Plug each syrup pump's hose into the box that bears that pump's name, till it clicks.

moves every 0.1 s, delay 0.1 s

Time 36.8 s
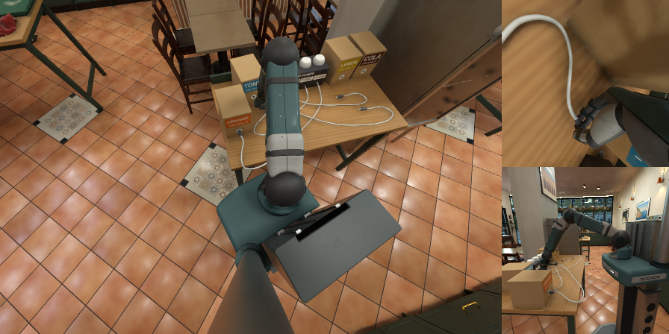C567 R519699437557570543420559509012t515532624i524559625m506560626e515574361

R491502494493477492500
R492502494493478493500
R493502496493480494500
R493501499494483495500
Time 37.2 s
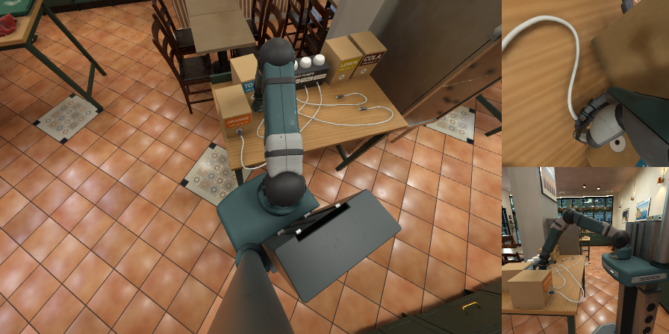C567 R515699435549568554431568477012t515532624i524559625m506560626e513575361

R493501503496487497500
R494500506498492498500
R495500508
R498500506
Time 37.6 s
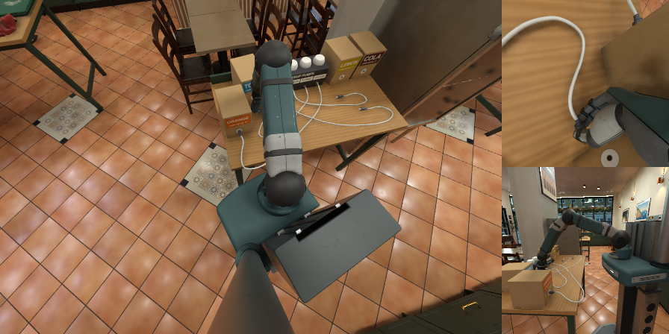C567 R511700436541569559441570459012t515532624i524559625m506560626e511577361

hold
hold
hold
hold
R496501507500499500500
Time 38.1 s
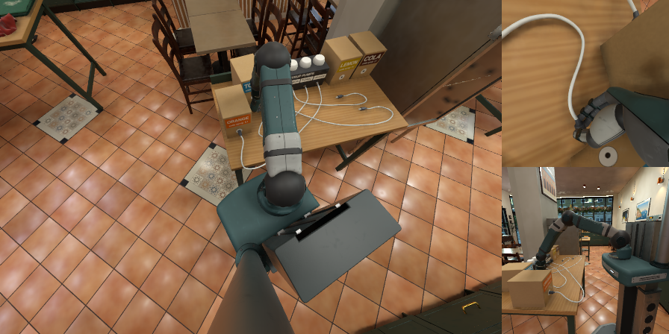C567 R511700438541569559441570459012t515532624i524559625m506560626e511578362

R492502514
R491503515500499500500
R491502511500498500500
R491501505m499492497
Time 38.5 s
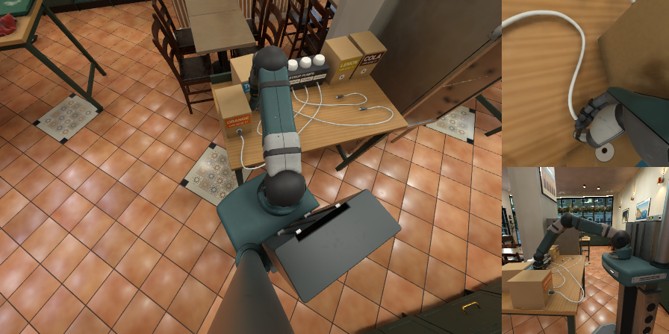C567 R508701442540570559441570458012t515532624i524559625m506560626e510582363

R491500500
R492500498
R492500497
R492499496500500501500
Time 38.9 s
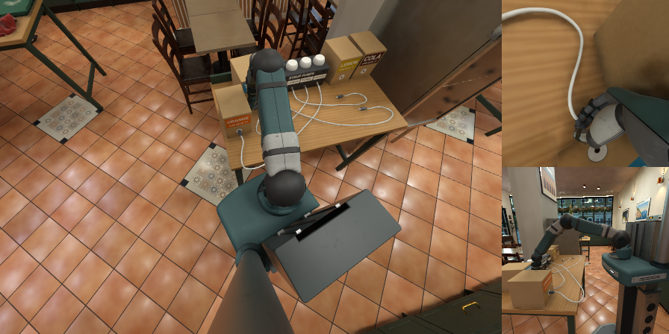C567 R504701443539570560442570458012t515532624i524559625m506560626e508583363

R492498497
R496494498
R498490499500500500500
R500487499t500516495i499493498m500492496
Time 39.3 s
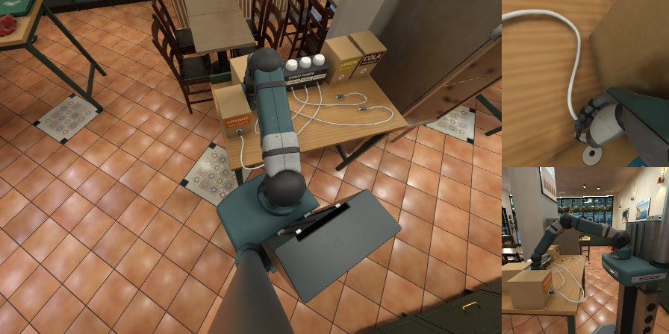C567 R501700442539570560442569458012t515532624i524559625m506560626e506582362

R500488500t500518494i499492498m500491496
R500492500t500519494
hold
Rm500490496
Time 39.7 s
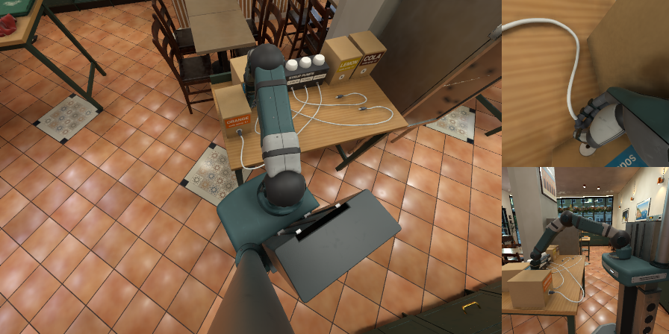C567 R502696442539569561442569458012t515532624i524559626m506560626e506579362

hold
hold
R498498502499501500500
R497497504498501500500
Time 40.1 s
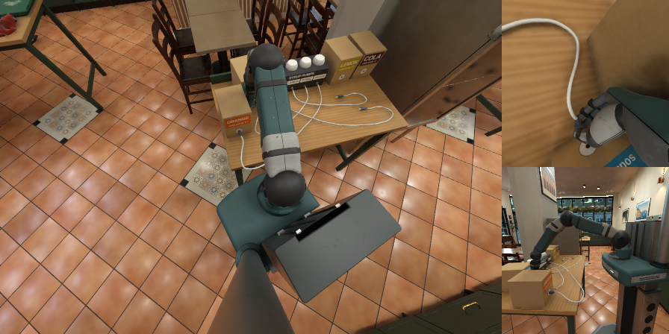C567 R502696442539569561442569458012t515533624i524559626m507560626e506579361

R497498506
R497499506
R497499506
R497499506t502518493i498490496
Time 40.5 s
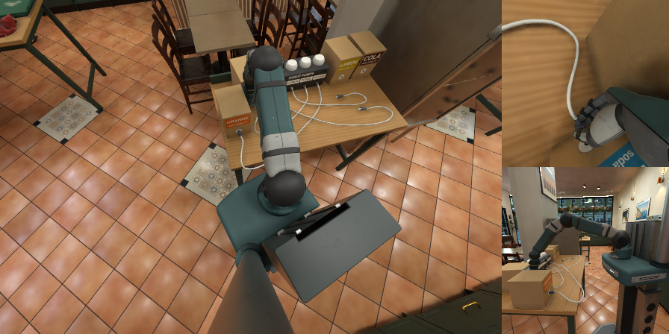C567 R500696444539570560442569456012t515533624i524559626m507560626e505581362

hold
R501499503
hold
hold
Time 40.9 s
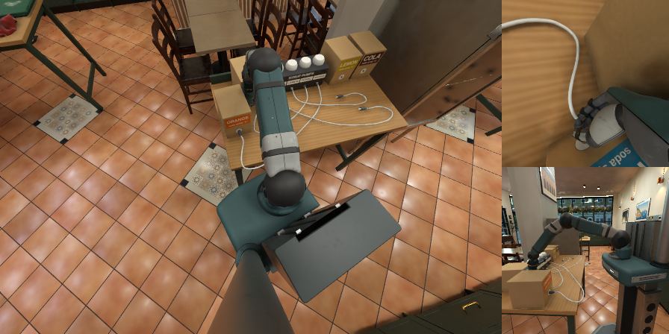C567 R499696445538570560442569456012t517532624i525559625m507559626e505582363

hold
Rt500522493i497488496m499489495
R502498503499500500500t501531487i496484494m498485492
R502497506498499499500t501532486i496483493m498484491
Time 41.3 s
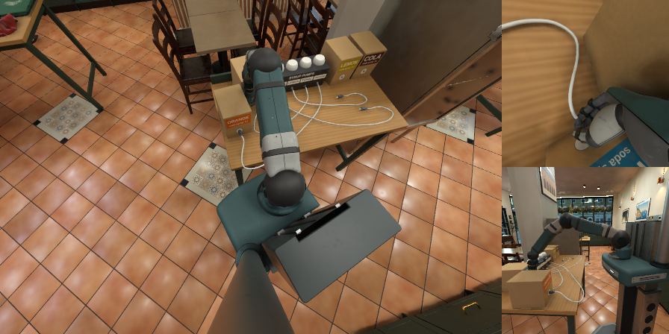C567 R500696445539570559442569457012t517533624i525559626m507559626e506582363

R502497508498498499500
R502497509499498499500i496481492
R501497510
R501497509
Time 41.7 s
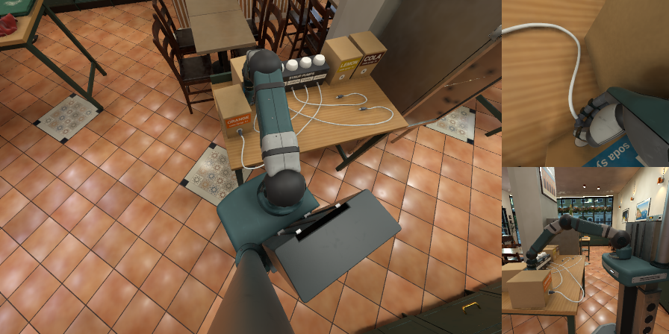C567 R500695447538572558444568453010t516534624i524560626m505559625e506584364

R501496510
R501496512
R500495514
R499495515
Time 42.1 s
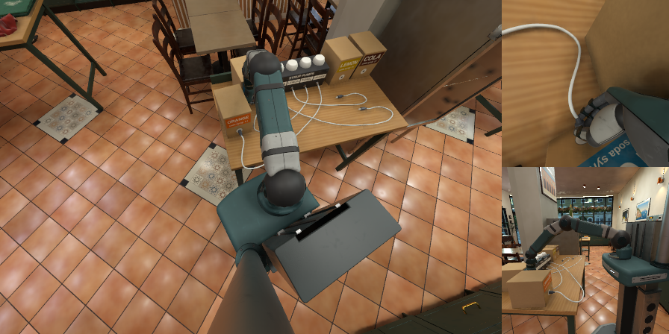C567 R500695448538573557444567452010t516536624i524561626m505560625e506586364

R499495516
R499495518
R499495516
R499494516
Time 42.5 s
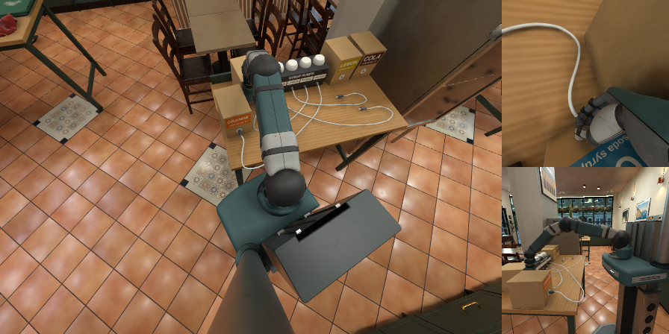C567 R500695450539573556444567451010t517538623i525563627m505562626e506588365

hold
R499495514
hold
hold
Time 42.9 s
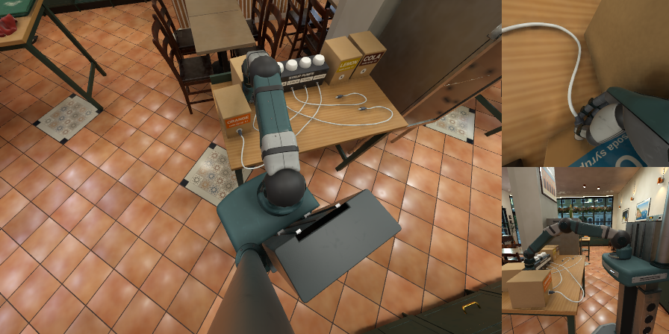C567 R500695451538573556444567451010t518539623i525564627m505562626e506589365

hold
hold
hold
R500497500501501500500
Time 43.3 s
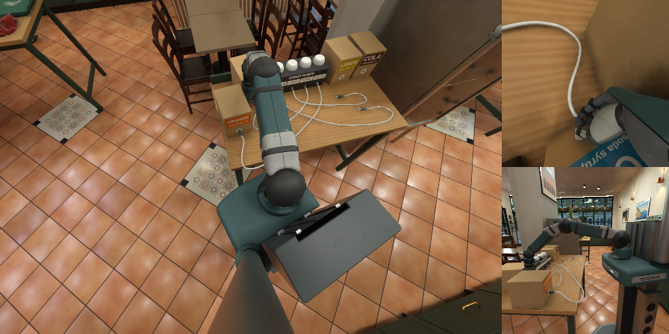C567 R500695452538573557444567451009t517538623i525564627m504562626e506590365

R501499493499501500500t501520491i497483494m501485494
R501500493t501507497i499495498m501495498
Rt501500500i501503500m500502500
Rt501499499i501506500m499505500
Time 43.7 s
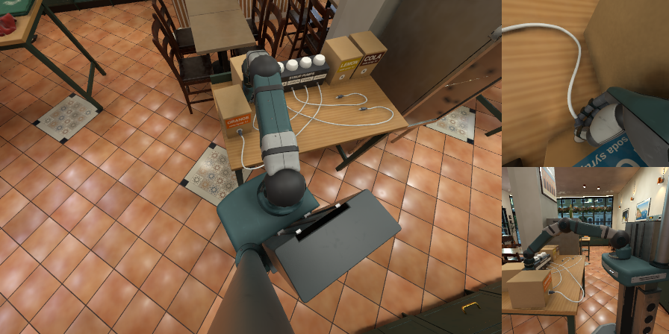C567 R500695450539573556444567451010t516536624i524562626m505560626e506588364

R501500498t501496500i500507500m499507500
Rt500485501i500510500m500511500
Rt499486501i499507499m501508500
Rt499491501i500503499m502504500
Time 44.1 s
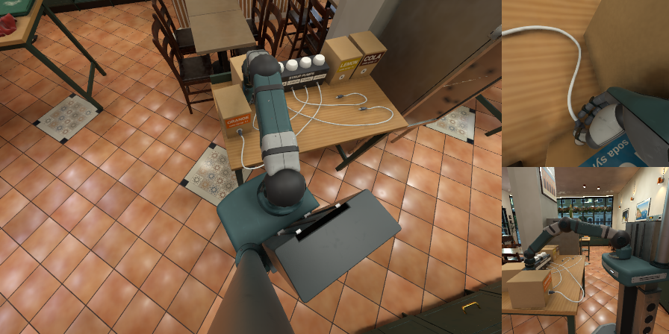C567 R500695450539573556444567451023t517531623i524570626m504568625e506588364

hold
Rt499499500i500499500
R500498500t499501500
R501490497t500509499i499497500m500496499
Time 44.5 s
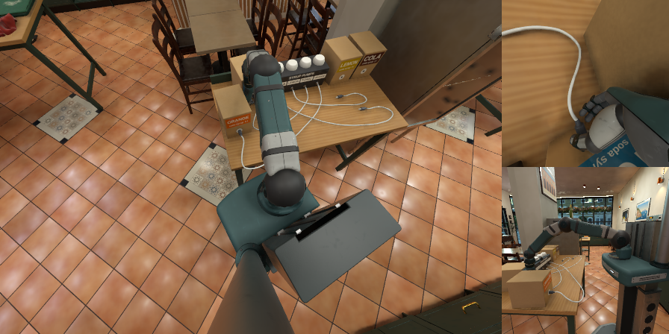C567 R500695450539573556444567451036t516522624i524573625m506572625e506588364

R502481494t500501500m500498500
R506475488t501511498i499494499m500494498
R509474483500501500500t500497500i500499500m500501500
R513479478499503500500
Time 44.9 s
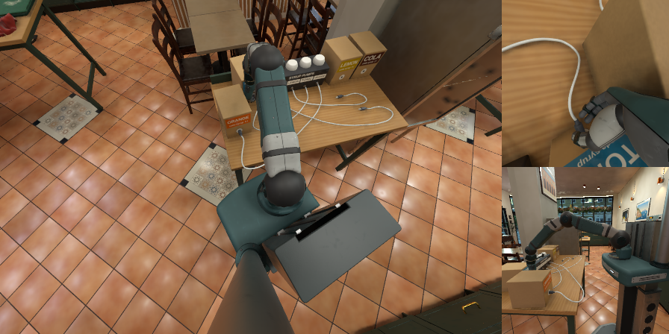C567 R502686446539573556444567452024t516529623i523568625m506568624e507580362

R517485474499504500500t499494501m500502501
R519484471500506500500
R520479469499508501500
R521473467499510501500
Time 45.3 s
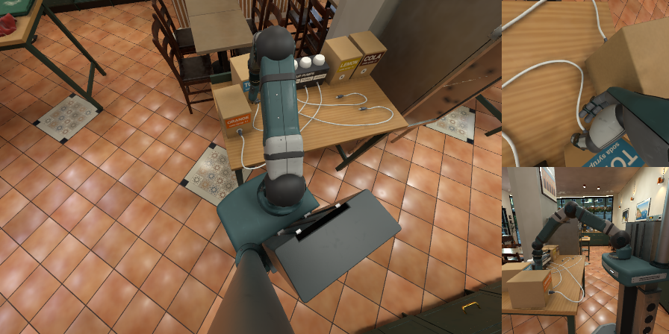C567 R509679434543573553440567456031t515524624i523570625m506570625e510566355

R521471465499512501500
R517470461499514502500
R510471459499515502500
R500473457498516502500
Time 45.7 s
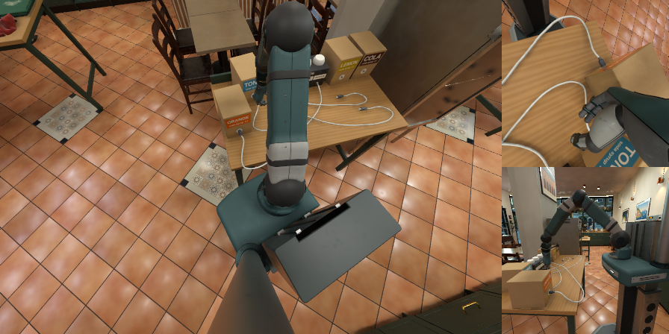C567 R518666418550574544432565467031t515523624i523570625m506570625e514550344

R491476456498517503500
R484479456498518503500
R480480457498517503500
R479481457498517503500
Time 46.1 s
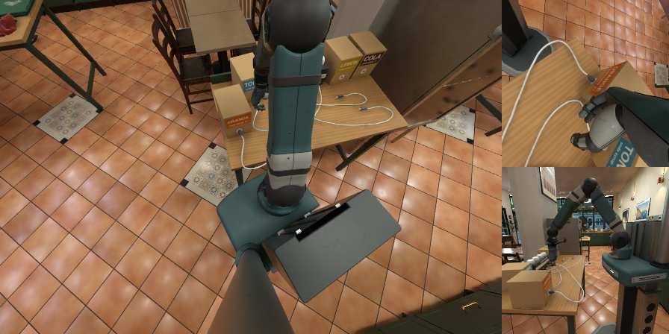C567 R514656398556577530423562485031t515523624i523570625m506570625e515538328

R478481456498517503500
R478480456498516503500
R478480456498516503500
R478481456498515503500
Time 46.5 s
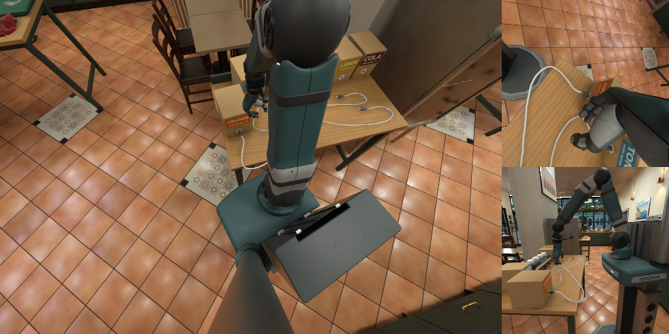C567 R506648378558580514418558503031t515523624i523570625m506570625e514530312

R479481456498514502500
R479480456497514502500
R478480456497513502500
R478481457498512502500
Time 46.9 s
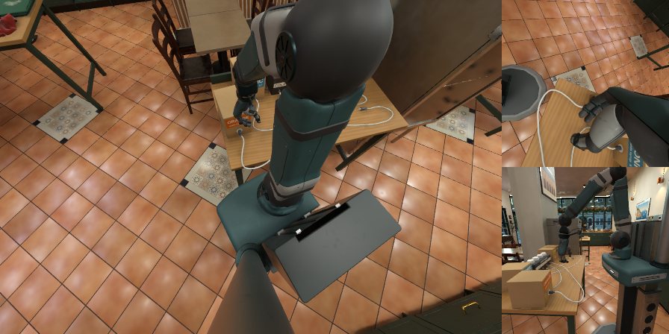C567 R497639359556583500419555518031t515523624i523570625m506570625e516526294

R479482458498511502500
R481483462498509502500
R484486468498507501500
R487489475498505501500
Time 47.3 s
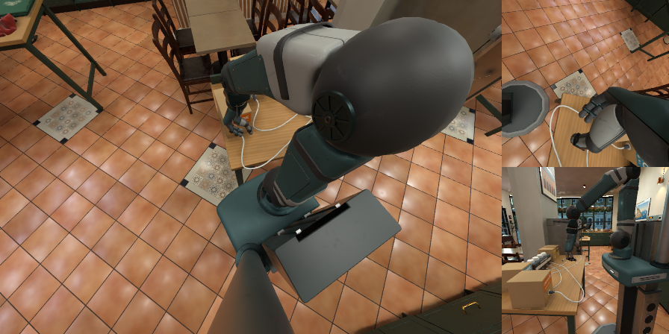C567 R490632341553584491420553529031t515523624i523570625m506570625e523525278

R490492482
R494495490499501500500
hold
R498500500
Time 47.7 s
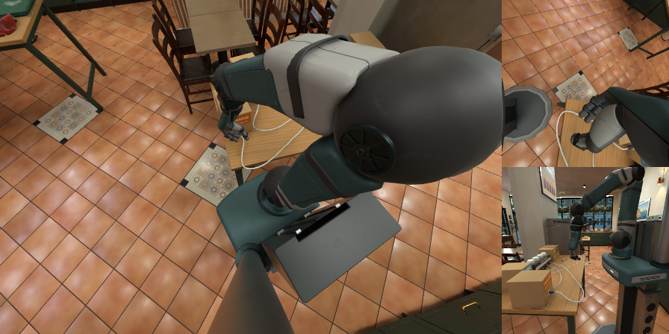C567 R487629334552585488421553531031t515523624i523570625m506570625e528526272

hold
hold
hold
B500500498
B499500494
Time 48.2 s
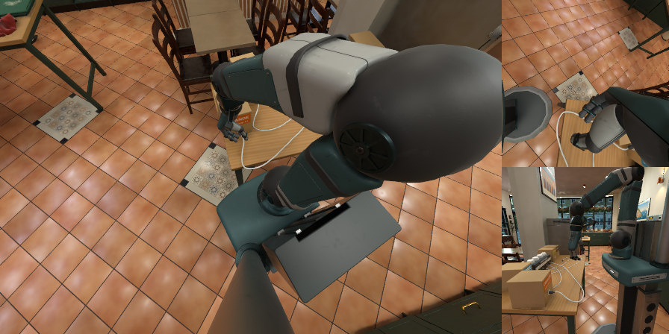C567 R487629334552585488421553531031t515523624i523570625m506570625e528526272

B497500488
B496500482
B495500475
B494500469
